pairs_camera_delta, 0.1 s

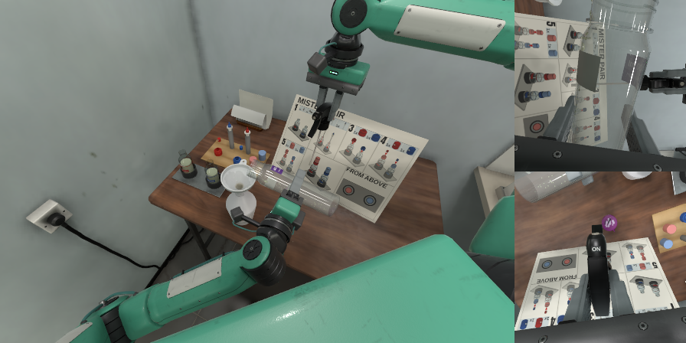R 165 -142 521, 0 65 76, -83 -42 36, 21. L 96 26 535, 41 -70 59, 19 -57 -80, 54. Base. Head -18 49. Camera 668, 0 -65 -76

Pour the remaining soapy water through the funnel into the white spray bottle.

R: position x=+0 y=+0 z=+0 grip=-21 | L: position x=+6 y=+7 z=+4 rotation rx=+3.4 ry=-5.7 rz=+4.9 grip=-9 | base forward=+0 left=+0 turn_left=+0.0
